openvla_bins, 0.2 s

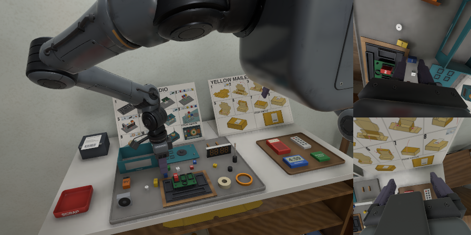R 453 -114 950, 1 65 76, 98 -17 13, 94. L -53 189 787, 11 90 41, -25 -38 89, 32. Base. Camera 557, -10 -90 -42

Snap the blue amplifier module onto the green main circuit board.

128 128 128 128 128 128 255 128 129 129 128 128 128 86 128 128 128
